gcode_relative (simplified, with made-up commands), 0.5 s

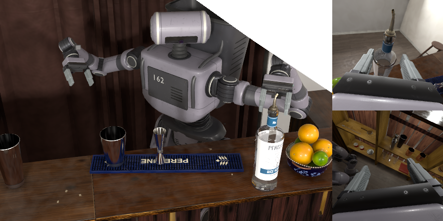R 334 -344 45, 35 76 -54, 92 -18 34, 94. L 345 595 270, 87 35 -35, 37 -93 0, 67. Camera 1550 1139 1061, -66 -54 -53, -63 78 -1

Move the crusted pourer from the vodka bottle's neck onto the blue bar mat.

T2 G91 G1 X0.5 Y2.8 Z0.3 A-0.2 B0.1 C0.4 S64.0
